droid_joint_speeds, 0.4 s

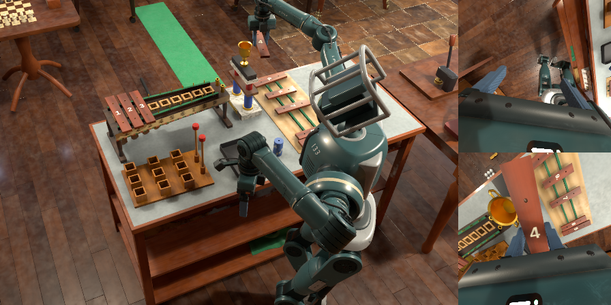R joints -42 115 47 50 -77 103 48, 422 -623 379, -1 0 -100, -93 -37 1, 39. L joints 3 126 30 117 -43 98 -140, 292 296 459, 0 0 -100, 0 -100 0, 110. Torso joints 444. Base. Camera 159 1213 1577, 14 -69 -71, -97 -23 2

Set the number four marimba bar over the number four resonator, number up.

[-0.52, 0.72, 0.12, -0.86, 0.38, 0.02, -0.83, 0.72, 0.01, 0.01, 0.01, 0.01, 0.01, 0.00, 0.01, 0.00, 0.000, 0.000, 0.000, 0.000]
